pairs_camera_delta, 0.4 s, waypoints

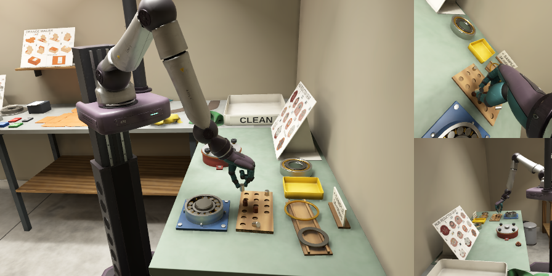R 118 153 1025, 6 93 36, 98 -12 13, 4, tips 15 32 124, 17 58 125, 6 44 69, -10 40 60, -21 39 54. Base. Camera 1461, -6 -93 -37

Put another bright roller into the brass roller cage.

position x=-106 y=+5 z=+2 rotation rx=-0.3 ry=-6.0 rz=-2.0 grip=-3 thumb thumb_x=+1 thumb_y=+11 thumb_z=-3 index index_x=+1 index_y=-11 index_z=-4 middle middle_x=+0 middle_y=+0 middle_z=-4 ring ring_x=+0 ring_y=+1 ring_z=-3 little little_x=+0 little_y=+1 little_z=-3 | base forward=-1 left=+0 turn_left=+0.0
